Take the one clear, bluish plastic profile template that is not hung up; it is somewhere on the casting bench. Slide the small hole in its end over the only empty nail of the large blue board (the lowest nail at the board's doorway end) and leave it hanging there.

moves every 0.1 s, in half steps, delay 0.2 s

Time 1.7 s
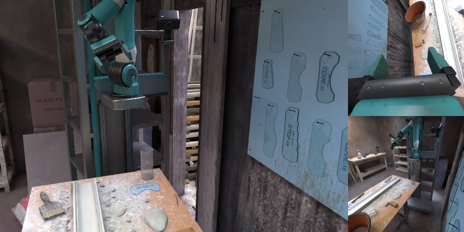C516 R450522497554550432416540463094e444456584

hold
R501504498499496504500
R500510496494490511500
R498520489486482520500
R499530485481474529500
R501544481475464540500
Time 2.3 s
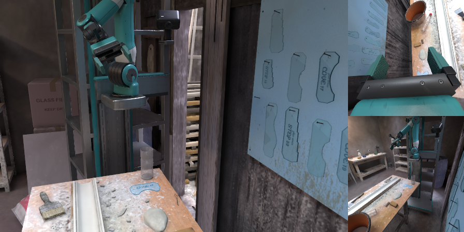C516 R450524496554550433416535458094e443456583

R501554479469454548500
R502562477466448551500
R506566479464446551496
R509568482462444550500
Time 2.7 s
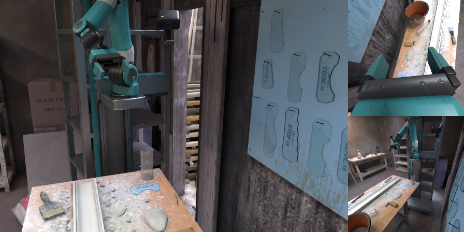C516 R450534492557554438427500432094e436456574

R510570485462444550497
R511572489463442548500
R514574492464440546497
R515574495462440544500
